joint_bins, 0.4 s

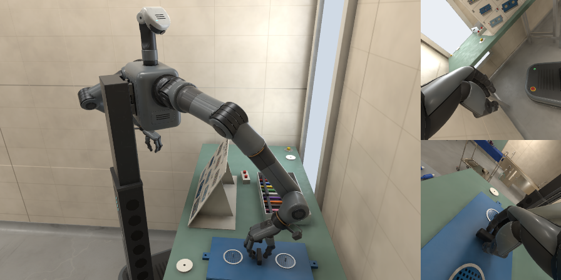R joints 34 87 -89 73 123 -73 -171, 219 -611 34, -1 0 -100, -85 53 1, 25, tips 17 26 124, 25 68 124, 6 67 125, -13 40 67. L joints -66 23 19 126 80 -58 -85, 113 377 30, 0 0 -100, -71 71 0, 19, tips 17 -29 123, 25 -65 124, 6 -64 124, -13 -40 67. Torso joints 829. Base. Camera -255 -1247 810, 38 83 -40, 91 -42 -1

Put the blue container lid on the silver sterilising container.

127 126 128 126 128 128 127 31 128 133 128 128 124 128 128 123 128 128 128 128 128 128 128 128 128 128 128 51 128 128 128 128 128 128 128 128 128 128 128 128 128 128 128 128
